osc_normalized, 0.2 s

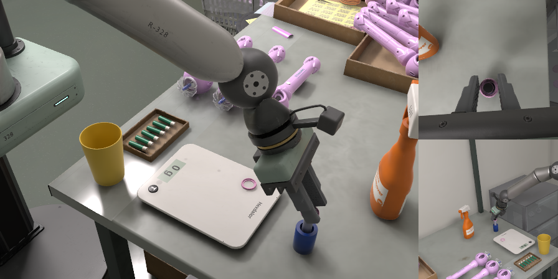R 731 77 100, 52 5 -85, 11 -99 0, 26. Camera 842 -370 611, -42 63 -66, 84 54 -1

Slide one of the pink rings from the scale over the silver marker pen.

[0.000, -0.002, -0.092, 0.000, 0.000, 0.000, 0.60]
